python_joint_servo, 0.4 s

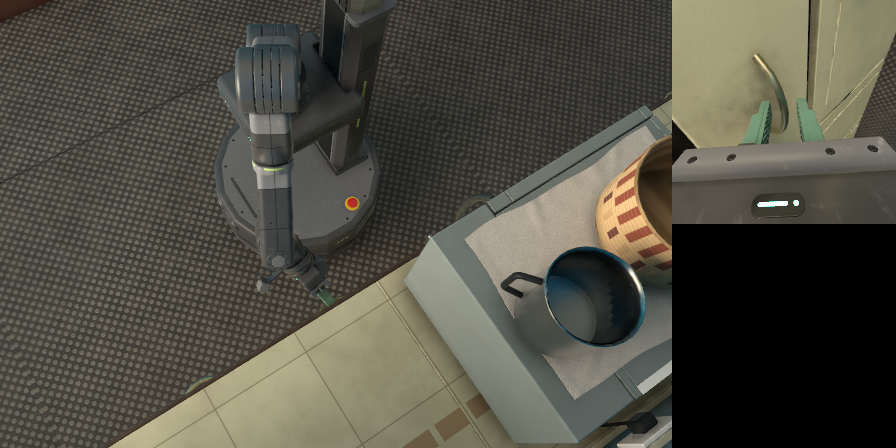R joints -60 49 93 85 32 -18, 230 520 61, -20 69 -69, 0 -71 -70, 29. Torso joints 343. Camera 442 741 1385, -23 -26 -94, -84 54 5
arm.servo_j([-1.050, 0.847, 1.620, 1.484, 0.550, -0.323])
arm.gripper.move(0.029)
torso.move(0.343)

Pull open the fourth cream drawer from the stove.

arm.servo_j([-1.049, 0.848, 1.619, 1.482, 0.550, -0.321])
arm.gripper.move(0.000)
